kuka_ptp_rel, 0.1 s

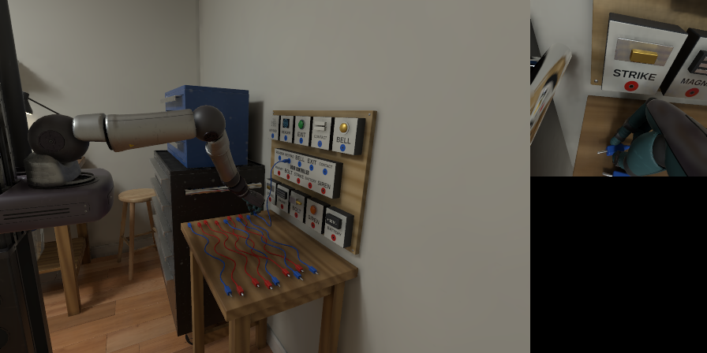R joints 8 83 47 75 52 -35 -49, 698 238 28, 13 40 -91, 94 -34 -1, 0, tips 6 37 124, 17 55 127, 7 45 63, -10 43 57, -22 41 51. Torso joints 729. Base. Camera 200 -785 456, 46 86 -23, 89 -46 4

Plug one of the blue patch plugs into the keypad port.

PTP_REL {A1 -0.04, A2 0.03, A3 -0.07, A4 -0.10, A5 0.02, A6 0.08, A7 0.01}
SET_index({index_x -0.5, index_y 1.7, index_z 0.2})
